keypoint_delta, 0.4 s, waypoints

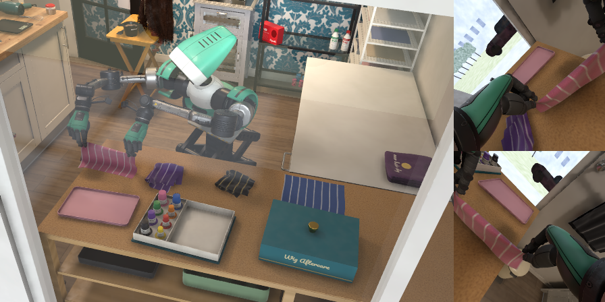R -524 1099 1498, -4 99 -11, -5 -11 -99, 0, tips 15 39 125, 23 49 125, 7 49 126, -10 43 56, -22 42 51. L -314 1100 1448, -2 100 -10, 38 10 92, 0, tips 16 -42 125, 26 -52 126, 5 -43 123, -10 -43 56, -22 -42 51. Base. Camera 1993, 4 59 81, 100 -7 0

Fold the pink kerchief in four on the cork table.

R507530534501500499501498490t503524490i498491496m498490494r500500500l501499500 L507530535500499494500498494t501477491i495513495m500503498r500501501l501501501 B500500500
